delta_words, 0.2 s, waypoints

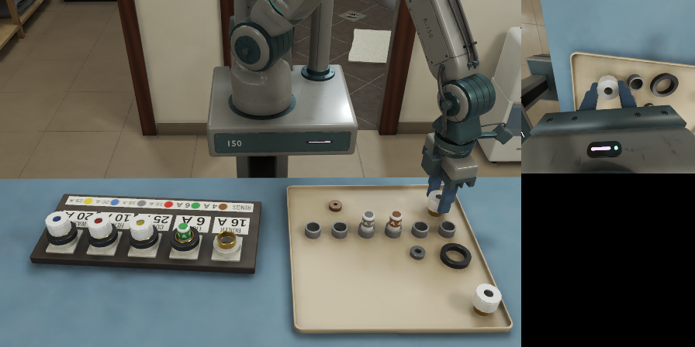R 333 671 729, 0 100 -1, 20 -1 -98, 35. Base. Camera 710, -1 64 77, 100 1 0

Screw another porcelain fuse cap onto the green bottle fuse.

R right 0 close 35 B500500500
